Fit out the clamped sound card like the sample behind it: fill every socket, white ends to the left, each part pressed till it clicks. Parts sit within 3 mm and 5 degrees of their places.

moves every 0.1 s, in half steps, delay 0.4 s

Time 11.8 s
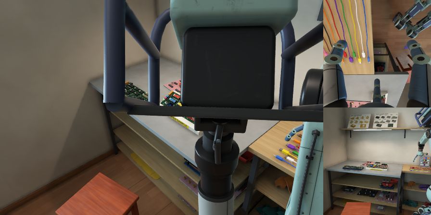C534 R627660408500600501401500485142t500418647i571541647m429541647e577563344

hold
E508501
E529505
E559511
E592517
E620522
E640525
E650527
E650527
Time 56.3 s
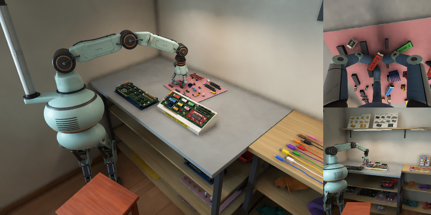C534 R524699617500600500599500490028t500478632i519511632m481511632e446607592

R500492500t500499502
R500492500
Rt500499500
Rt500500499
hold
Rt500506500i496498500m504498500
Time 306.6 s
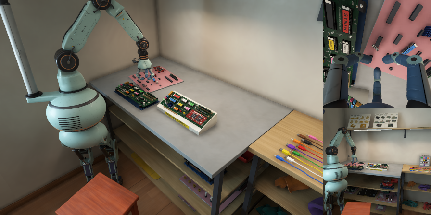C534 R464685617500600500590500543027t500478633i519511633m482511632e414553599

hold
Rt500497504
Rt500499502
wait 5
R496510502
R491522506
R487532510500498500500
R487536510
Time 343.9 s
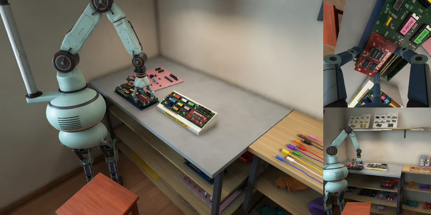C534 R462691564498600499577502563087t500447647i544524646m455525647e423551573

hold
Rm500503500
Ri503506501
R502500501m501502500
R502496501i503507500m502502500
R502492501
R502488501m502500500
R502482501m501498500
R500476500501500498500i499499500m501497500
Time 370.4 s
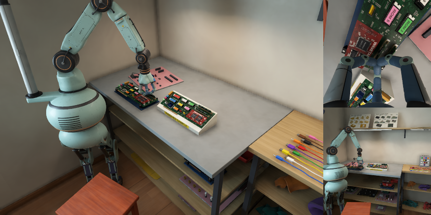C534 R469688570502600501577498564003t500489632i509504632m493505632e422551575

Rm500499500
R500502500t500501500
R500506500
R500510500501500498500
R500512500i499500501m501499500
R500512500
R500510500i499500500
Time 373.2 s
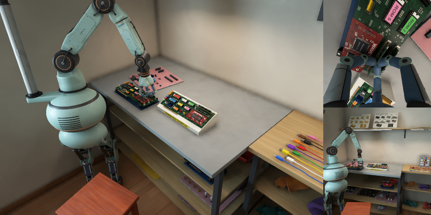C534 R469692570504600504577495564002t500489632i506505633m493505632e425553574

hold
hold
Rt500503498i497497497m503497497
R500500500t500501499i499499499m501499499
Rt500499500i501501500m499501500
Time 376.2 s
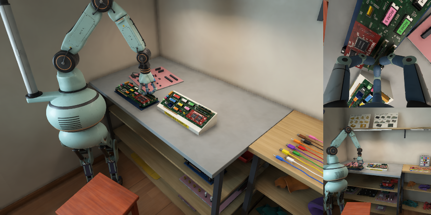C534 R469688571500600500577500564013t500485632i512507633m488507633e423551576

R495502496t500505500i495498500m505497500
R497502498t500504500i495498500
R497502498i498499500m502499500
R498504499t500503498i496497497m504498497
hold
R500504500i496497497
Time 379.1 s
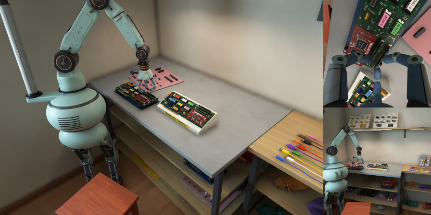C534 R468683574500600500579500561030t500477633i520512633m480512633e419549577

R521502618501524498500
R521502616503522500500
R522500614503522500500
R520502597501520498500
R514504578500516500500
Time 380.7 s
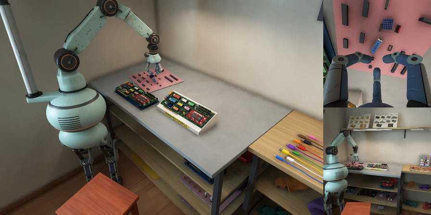C534 R479684635500600500597500525029t500478633i520511633m480511633e420563606

R495536506500502500500
R498530503
R500520500
R500512500
R500506500
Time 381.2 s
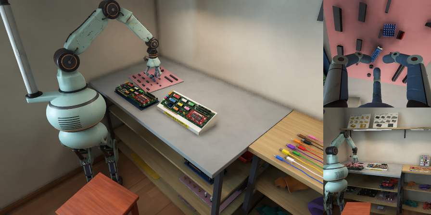C534 R477692638500600500597500525029t500478633i520511633m480511633e422568609

hold
R500502500
hold
hold
Rt500505500i495498500m505498500
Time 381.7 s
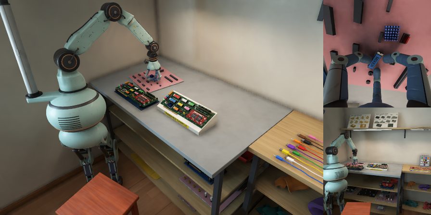C534 R477698638500600500597500524029t500478633i520511633m480511633e424572610

hold
Rt500504500i495498500m505498500
Rt500499500i495497500m505497500
Ri495497499
Ri500499499m505496499
Rm505496499
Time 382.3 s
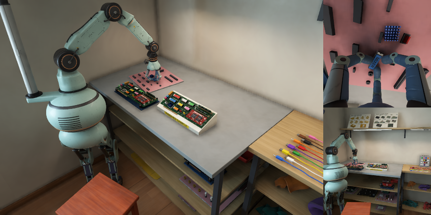C534 R477698638500600500597500524021t500481633i516509633m484510633e424572610

Ri502501500m505496499
Rt500502499i499499500m501498499
Rt500504498i497498499m501498498
hold
Rt500503499
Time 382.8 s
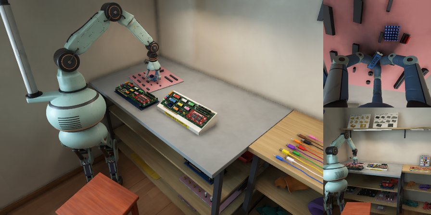C534 R477698638500600500597500524017t500479633i514508632m490507633e424572610

Ri499498499
hold
hold
R500484500
R500468500
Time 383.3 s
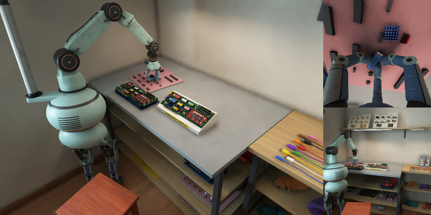C534 R477698638500600500597500524015t500480633i512508632m490507633e424572610

R498448499
R495436496500498500500
R484438488500494500500
R468448476500490500500
R443468460499482502500
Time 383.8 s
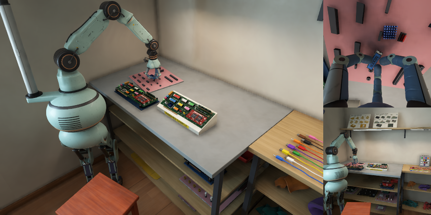C534 R477693638500600500597500524015t500480633i512507632m490507633e423569610

R422486447499474502500
R411496439499472502500
R406498432499470502500
R403500430500468500500
R406500435500470500500
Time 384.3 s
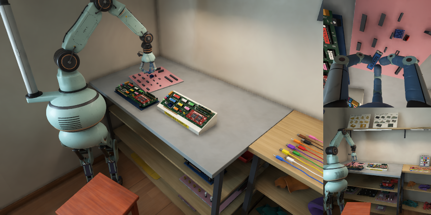C534 R467680631500600501594500535015t500480633i512507632m490507633e414556604

R417502443499474502500
R436502455499478502500
R460504473499486502500
R480506487499494502500
hold
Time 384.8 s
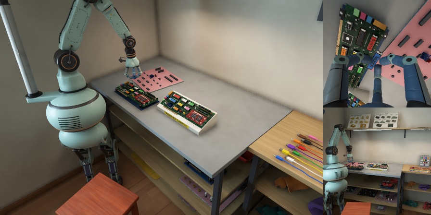C534 R442680613501600501580499560015t500480633i512507632m490507633e400543597

R498502499
hold
hold
Rt500503498i501498500m500497499
hold
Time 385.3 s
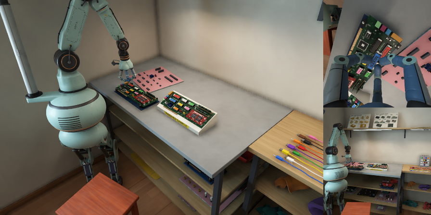C534 R434681608500600500575500567015t500480633i512507632m490507633e396540594

R500502500
R496510502i499499499m501498498
R491520506
R487532508
R487538508
R491536506
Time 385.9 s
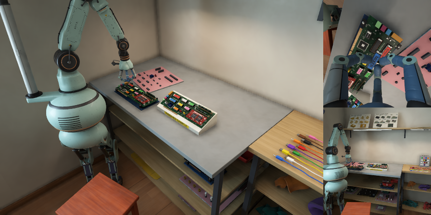C534 R434681608500600500575500566015t500480633i512507632m490507632e397541594

R492530504500502500500
R496524502
R499516502
R500510500
R500506500
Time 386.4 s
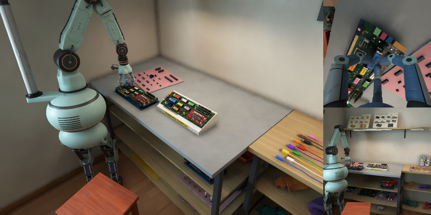C534 R431690610500600500575500566015t500480633i512507632m491507632e401545600

R500506500
R500506500
R500506500
hold
hold
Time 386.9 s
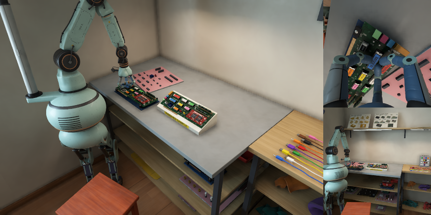C534 R431694610500600500575500566015t500480633i512508632m491507632e404548602

hold
R502506501t500505499i496495497m504494497
R502510501t500509496i490492492m510491492
R502514501t500513493i485489487m515488487
R502516501i488488488
R502516501i489489490
R502518501t500513495m511488489
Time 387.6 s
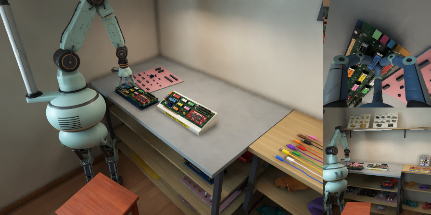C534 R431694610500600500575500566014t500481631i510508631m492508631e405549602

R503518502
R503518502
hold
hold
R503514502t500506498i494494496m506493495
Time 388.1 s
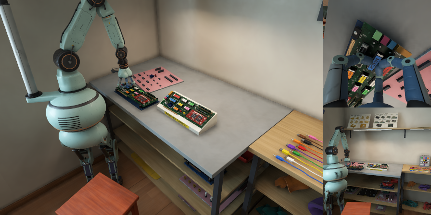C534 R430695610501600500576499565011t500481629i507509630m495509630e405549603

R503510502t500500501i499500500m501500500
R503504502t500498500i502501500m498501500
R503498502t500496500i504502500m496502500
R503486502t500491503i510505501m487506501
R502472501t500493502i511504502m485505502
R500456500t500499502i509502502m489502502
R503448502i506500502
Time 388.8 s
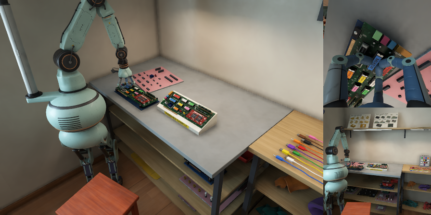C534 R431695610500600500575500566013t500480629i508509630m494509630e405549603

R516460515t500502501
R535476534500498500500
R559490559
R580498580500498500500
R592502591500498500500
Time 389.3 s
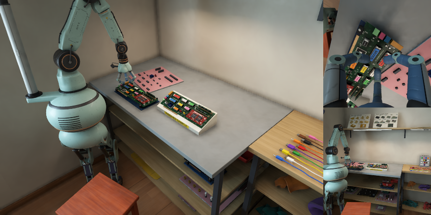C534 R431685611500600500575500566033t500475632i520513632m479513632e399544598

R597502595500498500500
R600502600
R597502597501498498500
R582502581
R565504563501498498500
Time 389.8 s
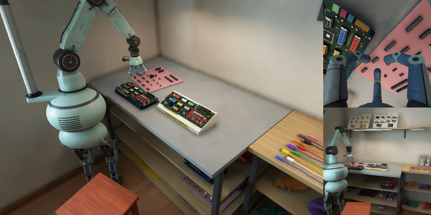C534 R451683630500600500574501567033t500475633i521513632m479513632e404549603

R543504542
R522504521
R507502508
R500502503
hold
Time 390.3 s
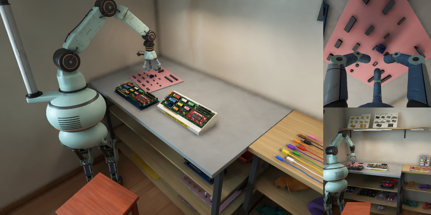C534 R473684652499600499573501568033t500475633i521513632m479513632e416566613

hold
hold
R497510500
R492522501
R488532503
R486536505
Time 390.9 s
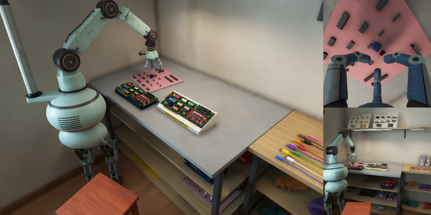C534 R474684654500600500573500569033t500475633i521513632m479513632e418568614

R488536503
R492534501
R497528500
R500518500
R500510500
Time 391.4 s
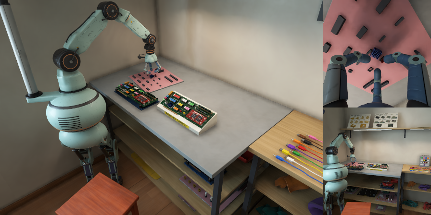C534 R472691654500600500573500569033t500475633i521513632m479513632e418571616

R500506500
hold
hold
hold
R500500500t500505500i496497500m503497500
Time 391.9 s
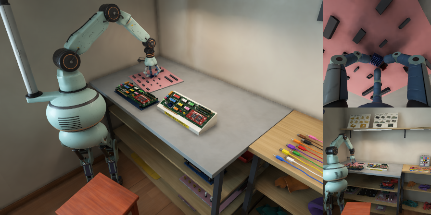C534 R471697654500600500573500568033t500475633i521513632m479513632e419574618

hold
Rt500505500i496497500m504497500
Rt500503500i496497500m504498500
Rt500499500i499500500m501500500
Rt500500498i498499498m502499498
Rt500500499
Rm502499499
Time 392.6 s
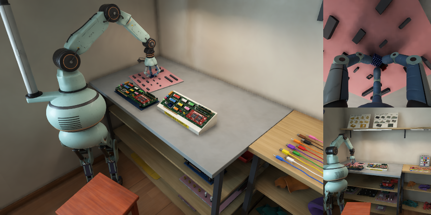C534 R471697654500600500573500568024t500480633i518510633m482510633e419575618

hold
hold
R500486500
R500468500
R498448499
R496434495
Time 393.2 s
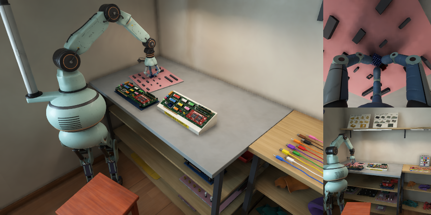C534 R471697654500600500573500568024t500480632i517510632m482510632e419574618

R488432483
R475442466
R457462440502502501500
R441482419
R431494406500502500500
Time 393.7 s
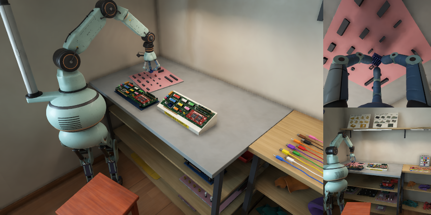C534 R470685654500600500573500568024t500479632i517509632m482510632e416568615

R425498399497502500500
R424500398499504502500
R425500399499504502500
R425500399
R426500402499502502500
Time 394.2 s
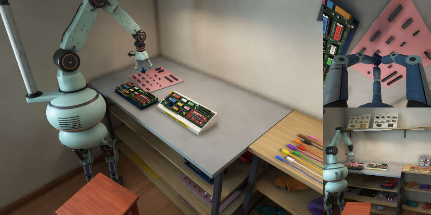C534 R456678634501600501574499567024t500479632i517509632m482510632e407552605

R438504416499504502500
R452508434
R468510459m501499499
R486508482
R496506492
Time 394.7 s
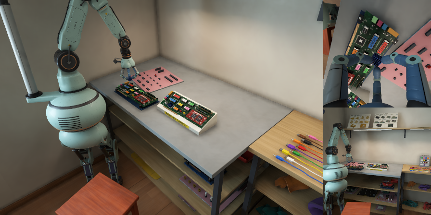C534 R436678607500600501576499565024t500479632i517509632m482510632e396540593

R500504497t500501499i499500500
hold
R500500500
hold
hold
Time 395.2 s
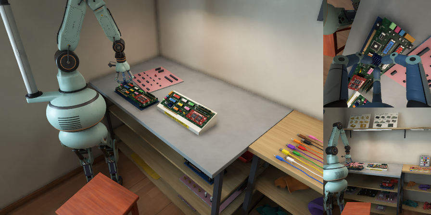C534 R430680599500600501576500565024t500479632i517509632m482510632e394538590

R496510502
R490520503
R488528503498498499500i499499499
R488532503
R488532503500498500500
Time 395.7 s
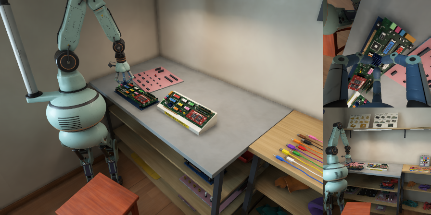C534 R430680599500600501576500565024t500479632i517510632m482510632e395538590

R493526502
R497520500
R498514499
R500508500
R500506500
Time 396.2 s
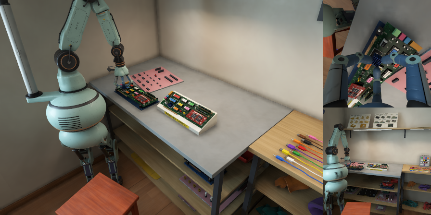C534 R427688600500600500575500566024t500479632i517509632m482510632e400542595

R500504500
R500504500
hold
hold
hold
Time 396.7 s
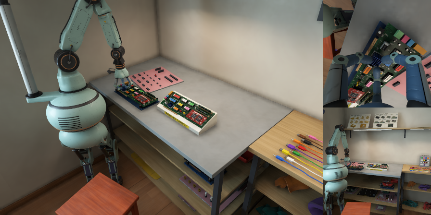C534 R427691599500600500575500566024t500479632i517509632m482510632e403545597

Ri499500500
Rt500500499i499500500m501500500
Rt500498500i502501500m498501500
Rt500497500
Ri503501500m498501500
Ri502501500
Rt500500501
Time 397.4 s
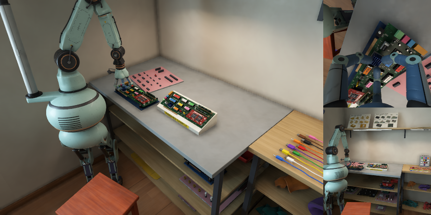C534 R427692600500600500575500566024t500479632i517510632m482510632e403545597

R500498500t500500501m499501501
R500496500
R500494500i500501500
R498494499
R495494496
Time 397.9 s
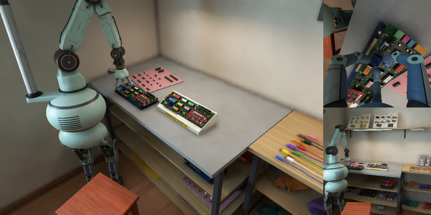C534 R427692599500600500575500566030t500477632i520511632m480511632e403545597

hold
hold
hold
Rt500505500i496498501m505497500
hold
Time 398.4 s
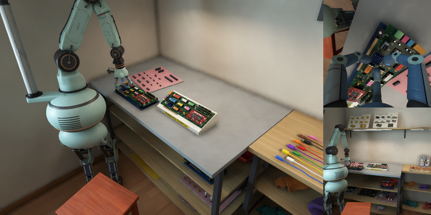C534 R426690599500600500575500566031t500477633i520512632m480512633e402544596

Rt500505500i496498500m505497500
Rt500504500i495497500m505497500
Rt500503500i495497500m505497500
Rt500504500i496497500m505497500
Rt500504500i495497500m504498500
Rt500504500
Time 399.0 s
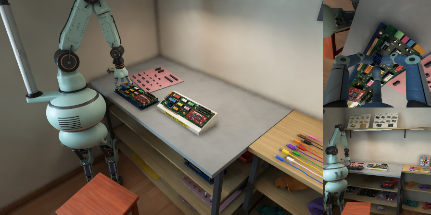C534 R426690599500600500575500566020t500482633i516510633m485509633e402544596

Rt500501499i497498498m503498498
Rt500506496i491495493m509495493
Rt500502498i496498497m504498497
Rt500505497i493496495m507496495
R500502500t500505497i493496495
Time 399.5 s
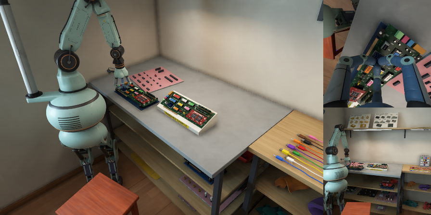C534 R426690599500600500575500566007t500488633i510506633m491505633e402544596

Rt500504498i493497496
Rt500499502i502502502m498503502
hold
hold
R500502500
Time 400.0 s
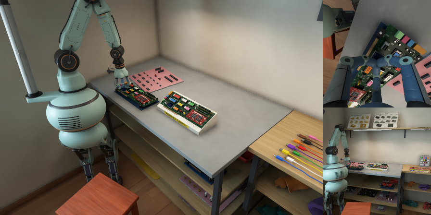C534 R426690599500600500575500566000t500491631i507503631m494502630e402544596

hold
R500504500
R500508500
R500514500
R500518500
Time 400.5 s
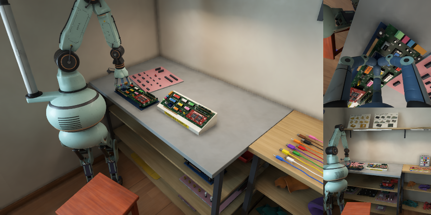C534 R426691599500600500575500566004t500490632i509505632m492505632e402544596

R500524500
R500524500t500502500i497498499m503498499
R500524500t500505498i491494496m508494496
Rt500509496i486491491m514491491
Rt500514492i480487484m520487484
